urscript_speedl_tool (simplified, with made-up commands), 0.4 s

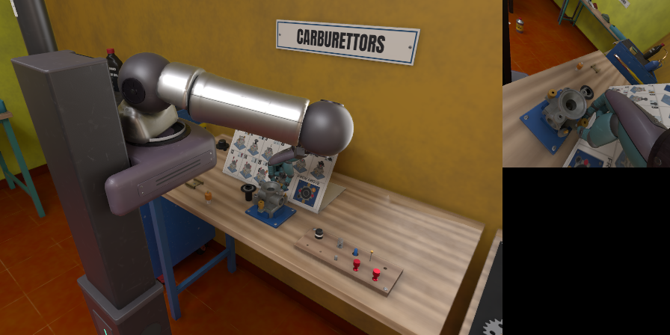R 78 576 922, 0 100 0, -90 0 43, 5, tips 16 31 124, 16 58 126, 6 45 63, -10 43 56, -22 41 51. Base. Camera 657, -1 48 87, 100 2 0

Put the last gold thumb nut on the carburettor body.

speedl(in_tool([0.000, 0.000, 0.020, 0.00, 0.00, 0.00]), a=5)
rq_move(255)
set_thumb([0.000, 0.000, 0.000])
set_index([0.000, 0.000, 0.000])
set_middle([0.000, 0.000, 0.000])
set_ring([0.000, 0.000, 0.000])
set_little([0.000, 0.000, 0.000])
set_base([0.000, 0.000, 0.000])
